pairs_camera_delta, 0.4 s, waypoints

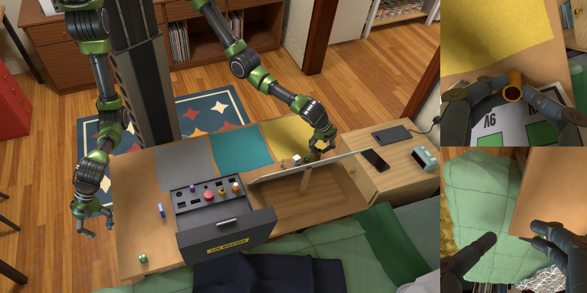R -420 290 1156, 21 80 56, 83 -45 33, 41, tips 0 -30 146, 12 29 147, -12 29 147. L 431 17 1431, 4 63 77, 99 10 -13, 14, tips 0 17 145, 12 -14 146, -12 -15 146. Base. Camera 1198, -4 -63 -77

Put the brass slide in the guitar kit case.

R: position x=+0 y=+0 z=+0 grip=+1 thumb thumb_x=+0 thumb_y=+0 thumb_z=+0 index index_x=+0 index_y=+0 index_z=+0 middle middle_x=+0 middle_y=+0 middle_z=+0 | L: position x=-14 y=-42 z=-47 rotation rx=+0.0 ry=+0.0 rz=-0.1 grip=-14 thumb thumb_x=+0 thumb_y=-7 thumb_z=-2 index index_x=+0 index_y=+6 index_z=-2 middle middle_x=+0 middle_y=+6 middle_z=-2
